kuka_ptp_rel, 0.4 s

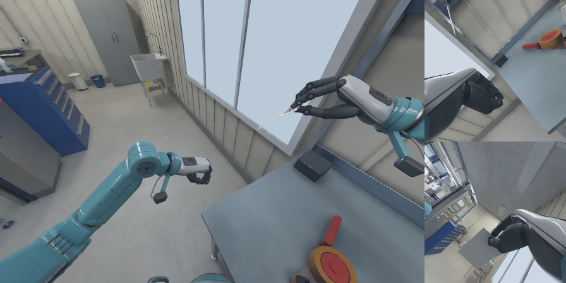R joints 15 61 10 131 106 -33 -22, 418 -200 461, 53 65 -54, 30 45 84, 0, tips 16 44 123, 21 53 125, 1 52 124. L joints 32 25 -37 123 51 -76 -7, 394 28 192, 9 -19 -98, -43 88 -21, 0, tips 14 -41 123, 22 -51 126, 4 -50 125. Torso joints 407. Base. Head 0 42. Camera 122 0 620, 74 0 -67, 0 -100 0

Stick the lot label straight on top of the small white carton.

R: PTP_REL {A1 -0.36, A2 -13.40, A3 -7.15, A4 -8.14, A5 11.25, A6 -16.15, A7 -22.75}
R: SET_middle({middle_x 0.4, middle_y 0.0, middle_z 0.2})
